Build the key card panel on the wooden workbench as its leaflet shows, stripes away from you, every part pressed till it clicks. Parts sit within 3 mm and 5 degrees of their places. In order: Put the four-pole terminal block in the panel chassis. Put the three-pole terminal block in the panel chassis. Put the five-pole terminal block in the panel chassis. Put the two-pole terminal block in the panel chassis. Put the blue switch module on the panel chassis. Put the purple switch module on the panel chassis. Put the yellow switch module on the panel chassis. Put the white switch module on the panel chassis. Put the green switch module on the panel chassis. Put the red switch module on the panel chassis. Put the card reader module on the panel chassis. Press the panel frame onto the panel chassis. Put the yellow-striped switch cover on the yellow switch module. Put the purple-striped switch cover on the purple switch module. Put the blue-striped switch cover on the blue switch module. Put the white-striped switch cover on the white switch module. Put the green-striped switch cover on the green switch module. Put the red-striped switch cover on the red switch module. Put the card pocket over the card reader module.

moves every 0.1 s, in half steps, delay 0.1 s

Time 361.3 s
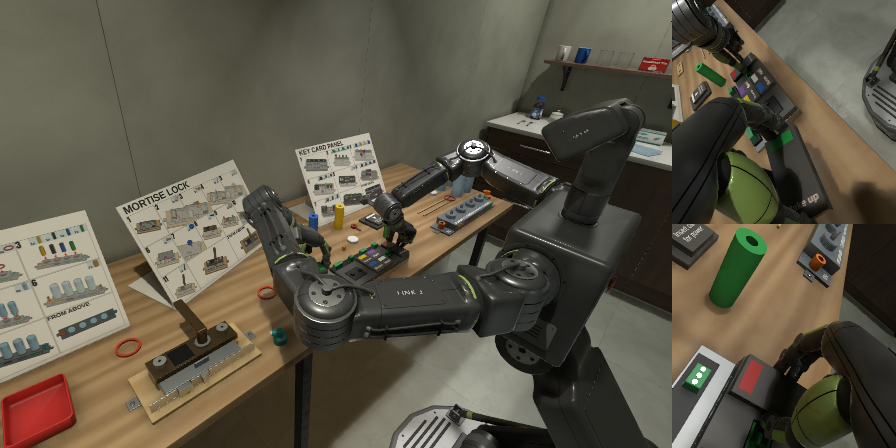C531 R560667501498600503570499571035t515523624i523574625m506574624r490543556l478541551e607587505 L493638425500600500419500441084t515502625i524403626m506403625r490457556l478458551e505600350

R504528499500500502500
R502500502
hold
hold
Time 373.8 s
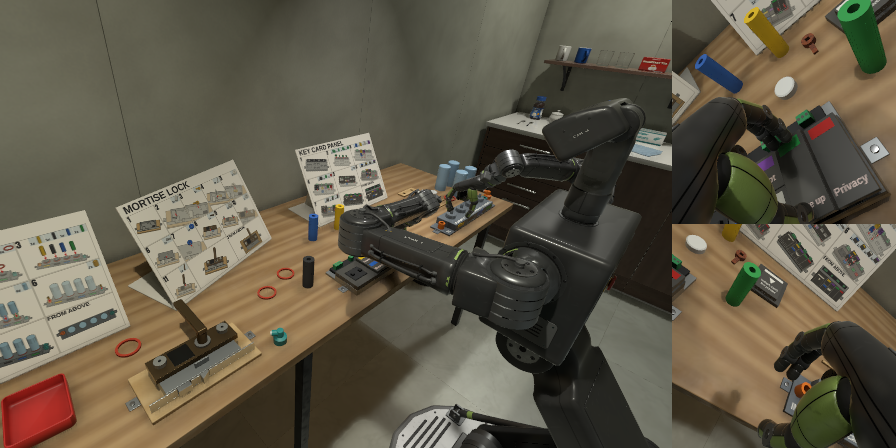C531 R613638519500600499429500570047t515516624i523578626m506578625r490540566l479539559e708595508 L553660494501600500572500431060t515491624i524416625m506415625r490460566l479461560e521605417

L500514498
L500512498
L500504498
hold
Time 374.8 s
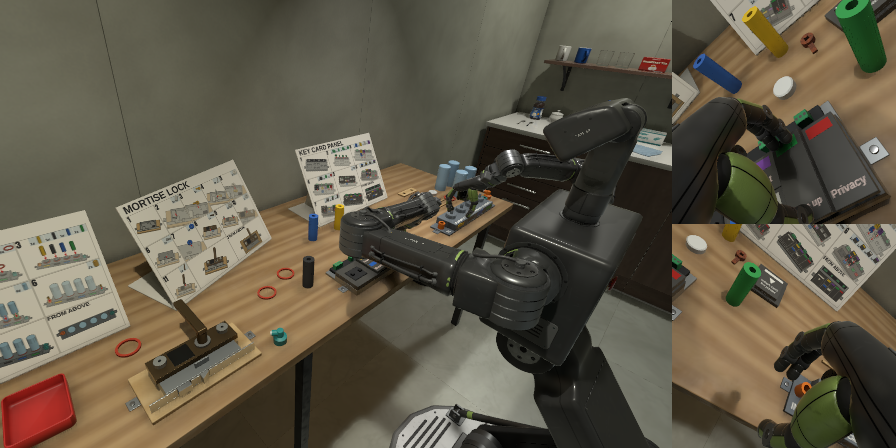C531 R613638519500600499429500570047t515516624i523578626m506578625r490540566l479539559e708595508 L553662494499600501572501431061t514492625i524417625m506415625r490460566l479461560e522606417

L499530496i501497500
L501536496t501497500
L501540496i501496501
L499544496t502497500
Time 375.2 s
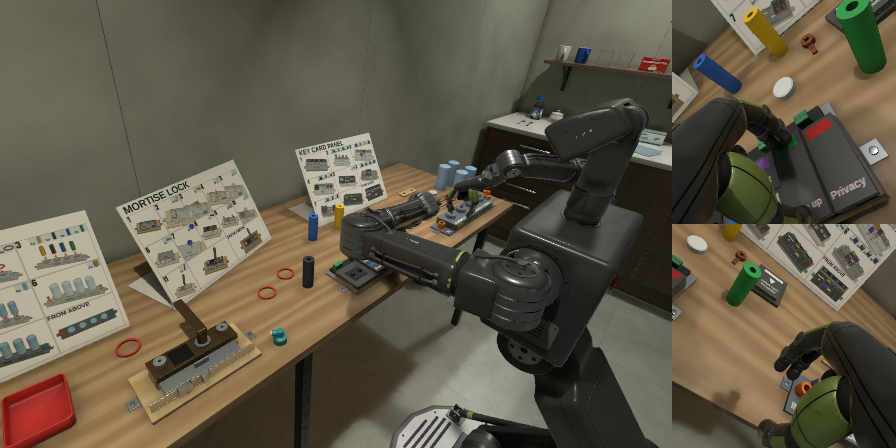C531 R613637519499600500429500570047t515516624i523578626m506578625r490540566l479539559e708595508 L553662494500600502572502431061t513492624i523417625m506415625r490460566l479461560e522607417

L499550494t503496500
L496502503500500500500i502495501
hold
hold
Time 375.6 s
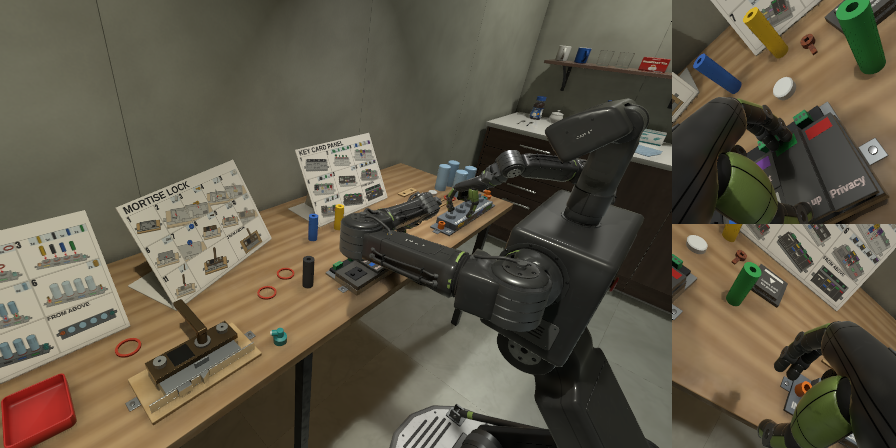C531 R613638519500600499429500570047t515516624i523578626m506578625r490540566l479539559e708595508 L553662495500600502572502431061t516490624i525413626m506416625r490460566l479461560e522607417

Lt500500501i499501499
Li499502499m501499500
hold
L499502496t500501500
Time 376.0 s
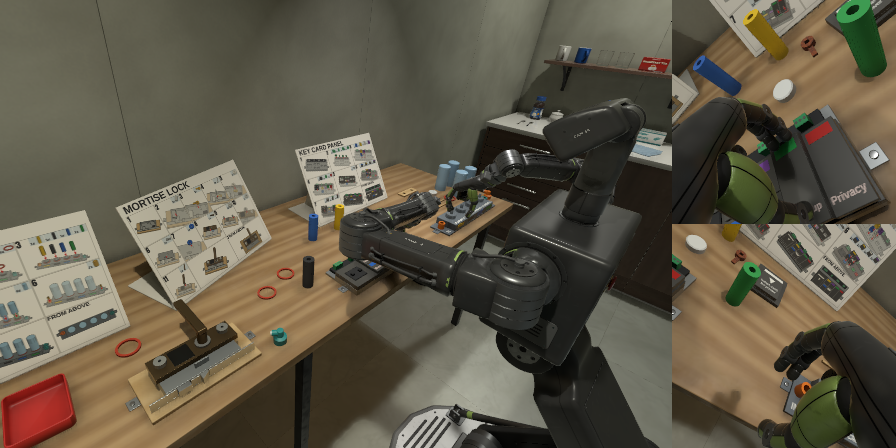C531 R613638519500600499429500570047t515516624i523578626m506578625r490540566l479539559e708595508 L552662495500600502572502431060t516490625i524415625m506416625r490460566l479461560e522607417

L499494496
L499488496
L499486496
L501492496500500500500
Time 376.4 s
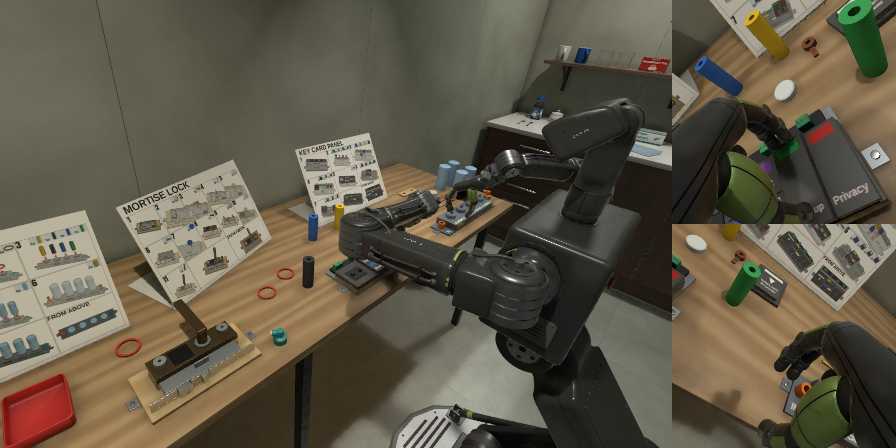C531 R613638519500600499429500570047t515516624i523578626m506578625r490540566l479539559e708595508 L552661495500600502572502431061t516491625i524415625m507415625r490460566l479461560e522606417

L502496498
hold
L500498498
L500500498
hold
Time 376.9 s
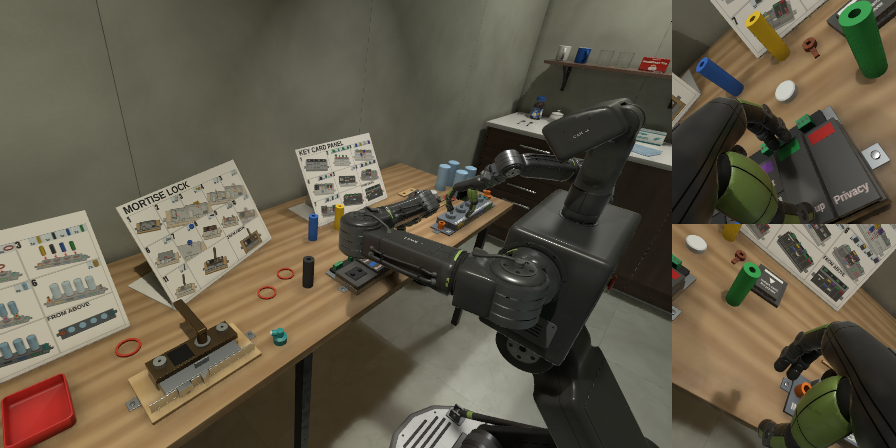C531 R613638519500600499429500570047t515516624i523578626m506578625r490540566l479539559e708595508 L552660495500600502572501431061t516491625i524415625m507415625r490460566l479461560e522606417

L499502496
L499502496
L499502496
L499502496
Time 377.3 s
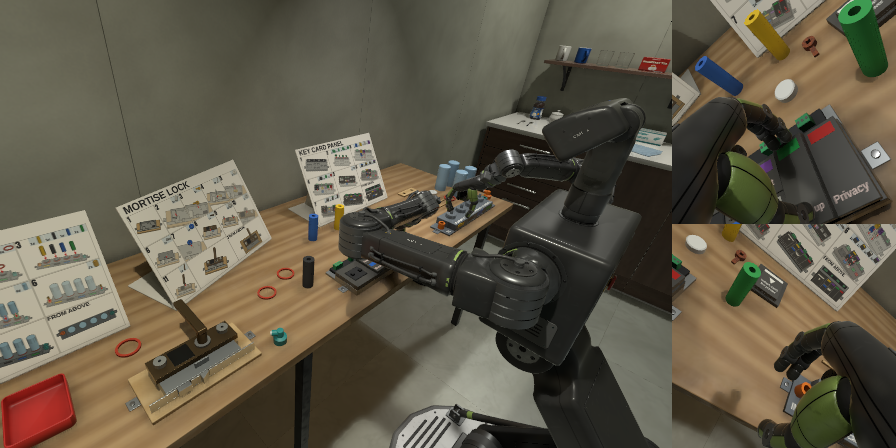C531 R613638519500600499429500570047t515516624i523578626m506578625r490540566l479539559e708595508 L552661495500600502572501431061t516491625i524415625m507415625r490460566l479461560e522607417

L499502496
L499502496
L497502496
L497504496
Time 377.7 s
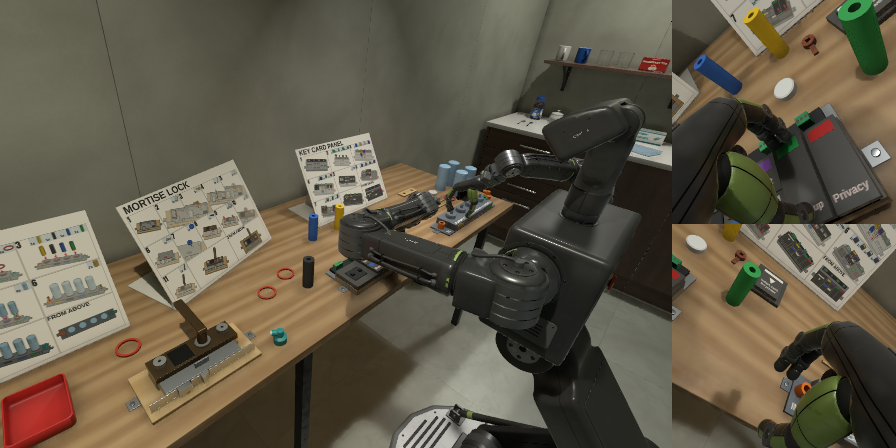C531 R613638519500600499429500570047t515516624i523578626m506578625r490540566l479539559e708595508 L552662494500600502572501431061t516491625i524415625m507415625r490460566l479461560e521607417

Lt499500499
L497502495
Li500500501
hold
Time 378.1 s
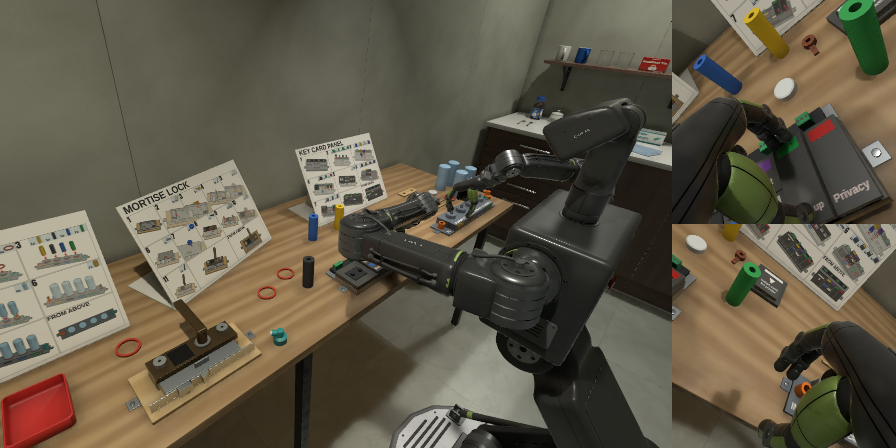C531 R613638519500600499429500570047t515516624i523578626m506578625r490540566l479539559e708595508 L552662494500600502572501431061t515491624i524415625m507415625r490460566l479461560e521607416

L499502496
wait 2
Lt499500501i499500500
L499502494
L497502495
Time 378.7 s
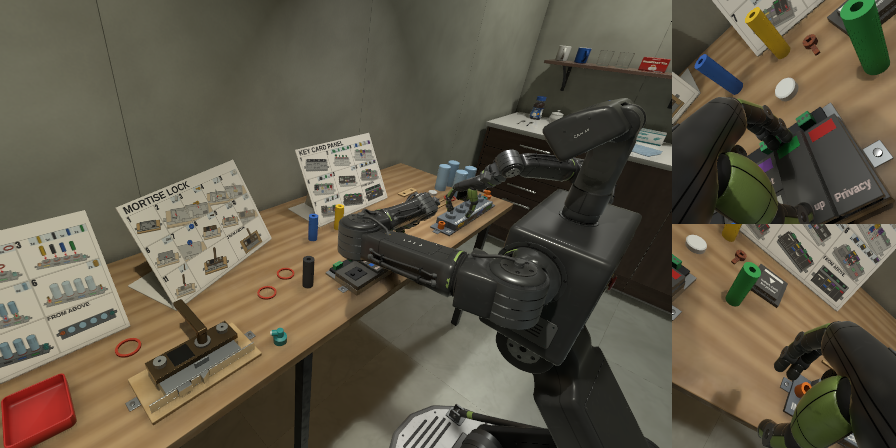C531 R613638519500600499429500570047t515516624i523578626m506578625r490540566l479539559e708595508 L552662494500600502572502431061t515491624i524416626m507415625r490460566l479461560e521607416

L497500496
L499498496
L499498494
L499500494
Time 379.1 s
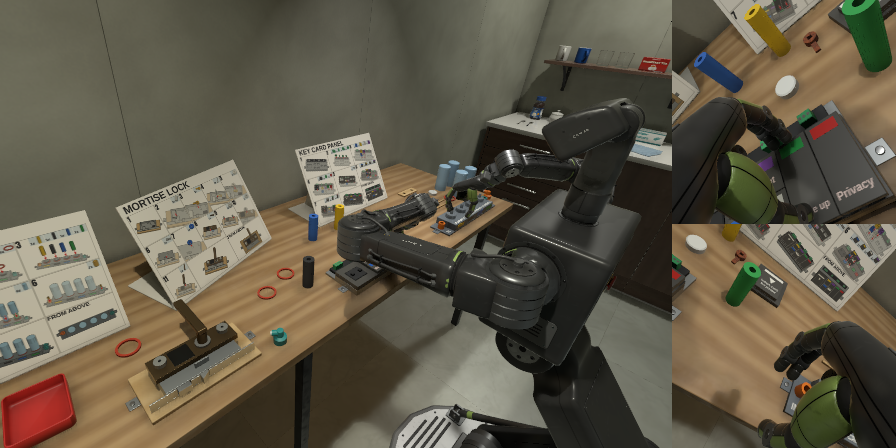C531 R613638519500600499429500570047t515516624i523578626m506578625r490540566l479539559e708595508 L551663494500600502572501431061t515491625i523416626m507415625r490460566l479461560e521608416

L499502496
L499502496
hold
hold
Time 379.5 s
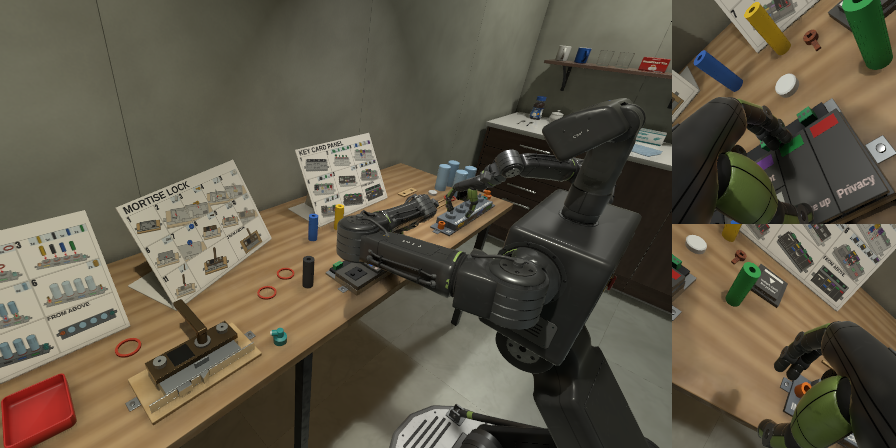C531 R613638519500600499429500570047t515516624i523578626m506578625r490540566l479539559e708595508 L551663493500600502572501431061t515491625i523416626m507415625r490460566l479461560e520608416

hold
L502496498
L504494499
L506492499
L508494500
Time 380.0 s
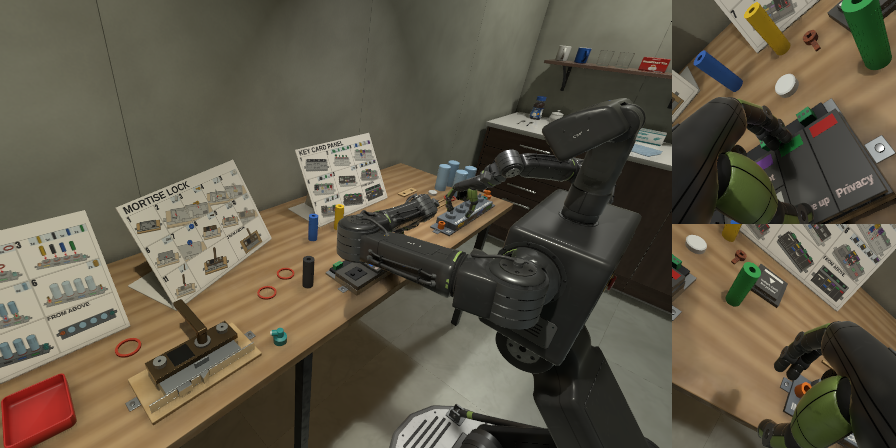C531 R613638519500600499429500570047t515516624i523578626m506578625r490540566l479539559e708595508 L552663493500600502572501431061t515491625i523416626m507415625r490460566l479461560e521608416

L508500500
L506506499
L502508498
L499508496
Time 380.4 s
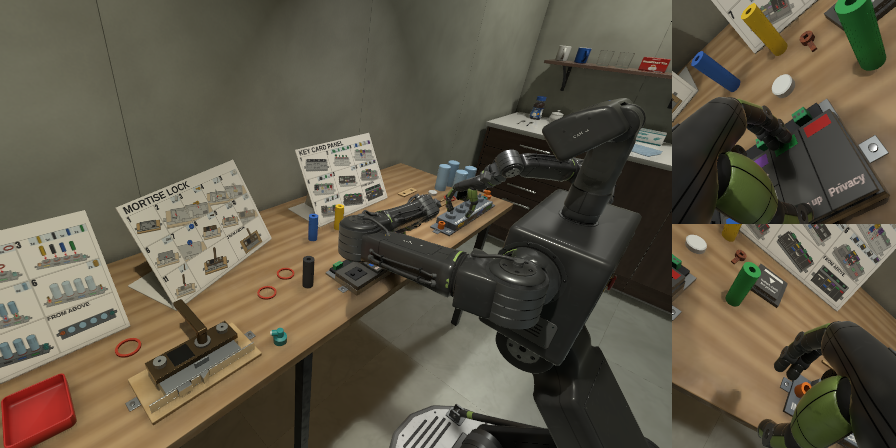C531 R613638519500600499429500570047t515516624i523578626m506578625r490540566l479539559e708595508 L553664494500600502572501431061t515491625i523416626m507415625r490460566l479461560e522608417

L499510496t501501500i501499500
L499514496t501496500i500502500m500503500r500500499l500500499
L499518496t501492500i500503500m500504500r500500497l500500497
L499522496l501500497
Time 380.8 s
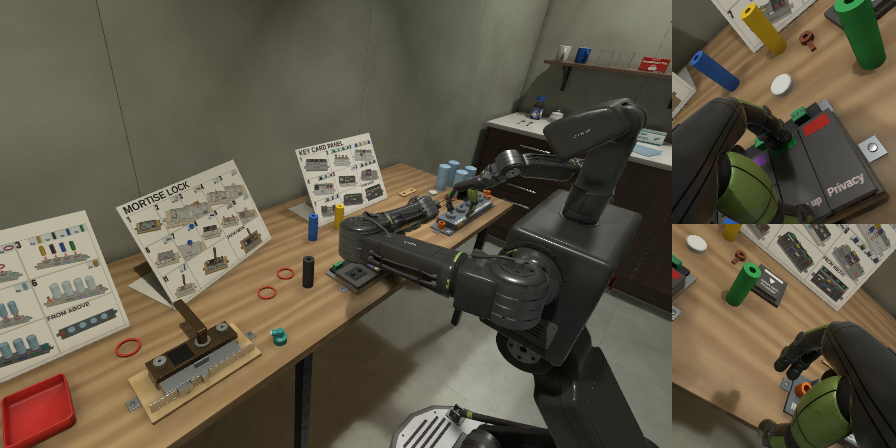C531 R613638519500600499429500570047t515516624i523578626m506578625r490540566l479539559e708595508 L553664494500600502572502431061t515492625i523416626m507416625r490460565l479461558e522609417

L499528496r500500497
L499532496r500500497l501499498
L498500500500500500500
L500500498i500503500r500500497l500500498
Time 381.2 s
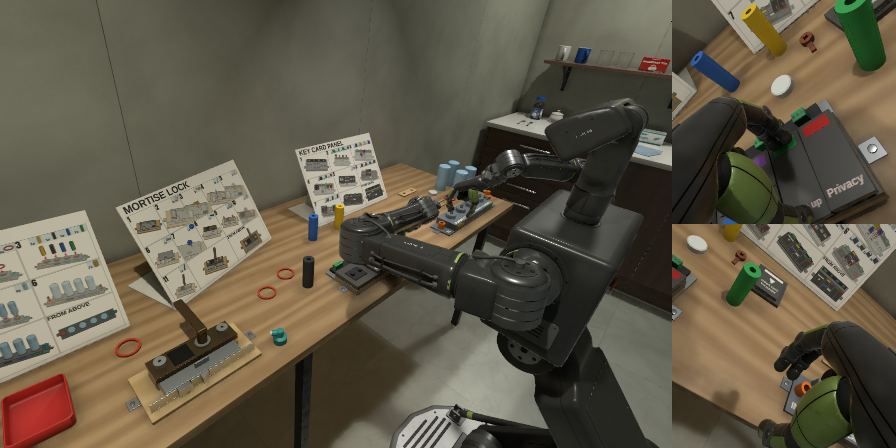C531 R613638519500600499429500570047t515516624i523578626m506578625r490540566l479539559e708595508 L553664494500600502572502431057t515489625i523417626m507418625r490460561l479460555e522609417

L496502499500500500500t501492499r500500497l500500498
Ll500500498
Lr500499497l500499498
Ll500499498
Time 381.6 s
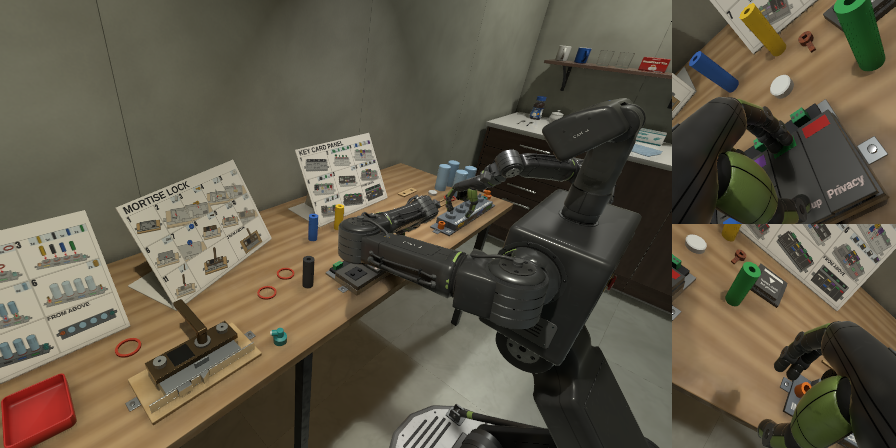C531 R613638519500600499429500570047t515516624i523578626m506578625r490540566l479539559e708595508 L553664494500600502572502431049t516483624i523419626m507419625r490460558l479460553e521609416

L499500496t499500500
L501494494t499503500i500499499m499499500r499498500
L501486494498500500500i500499500r499499501l500500501
L502484498t500504500i501500500m500500501r500500505l501501505
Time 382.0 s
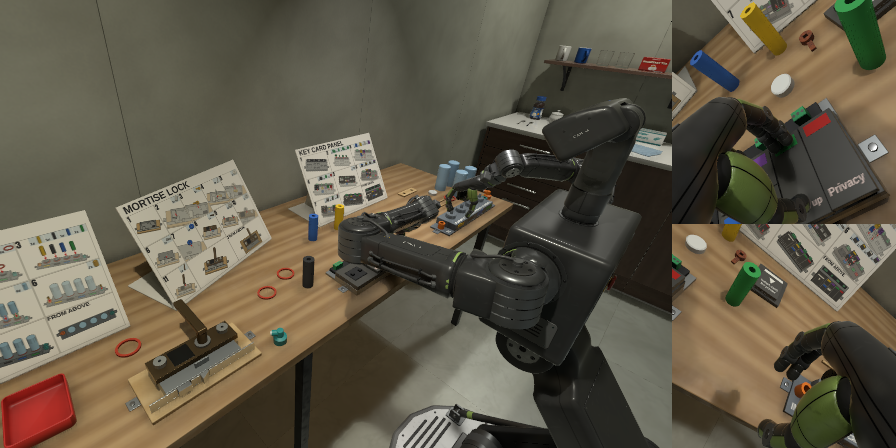C531 R613638519500600499429500570047t515516624i523578626m506578625r490540566l479539559e708595508 L553663493500600502572501431051t515485624i523418625m506419625r490458557l478459552e521609416

Lt500506500i500497500m500497500r500501505l500502505
Li500497500m500497500l500501503
Lr500500502l500500502
Lr500500502
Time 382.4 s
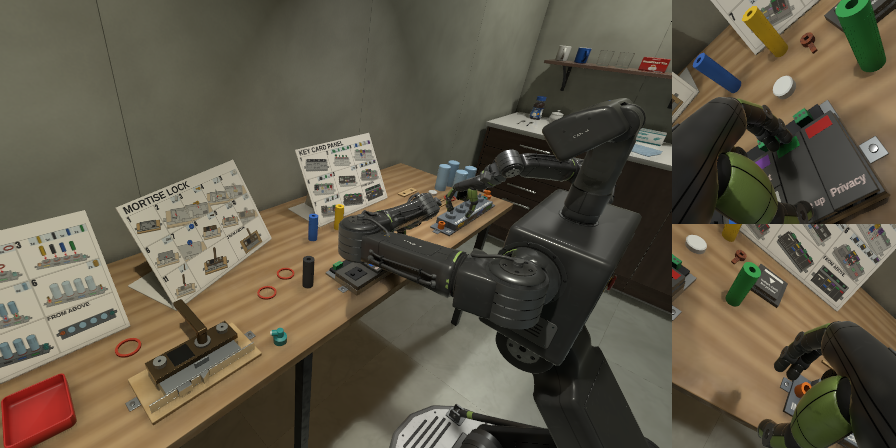C531 R613638519500600499429500570047t515516624i523578626m506578625r490540566l479539559e708595508 L553662494500600501572501431060t515490624i523416625m506416625r490459563l478460557e521608417

R498498498t500495500i500505500m500505500 L500496498r500500502l500500502
R485500507t500483500i500516500m500517500 L500484498r500500502
R469504519i500516500 L499470494
R449508531500498500500m500511500 L485470478r500501501l501500501
R433512542 L469474459r500501501
